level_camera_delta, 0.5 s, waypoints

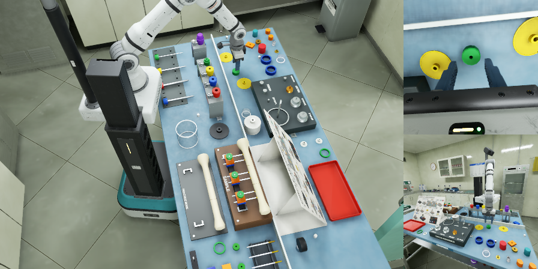R 111 1403 1407, -1 100 0, -20 0 98, 48. Base. Camera 1466, -4 82 56, 100 5 0

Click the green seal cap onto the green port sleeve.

R501548501500500499500 B500500500
